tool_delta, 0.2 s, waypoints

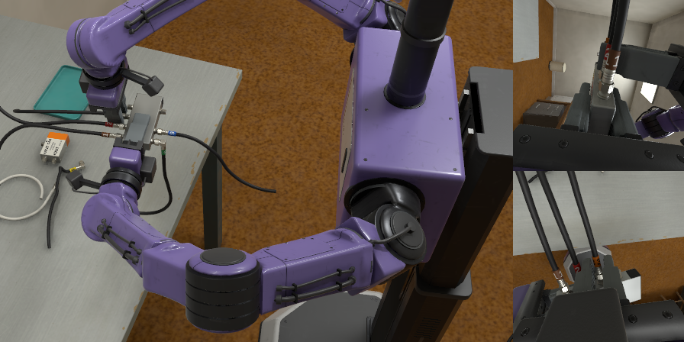R -221 932 879, 1 98 20, 13 -20 97, 16. L -174 939 856, 14 0 99, 4 -100 -1, 24. Camera 2049, 3 78 63, 100 -4 0

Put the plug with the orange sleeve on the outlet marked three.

R498503484509499502511 L500501501500499527476
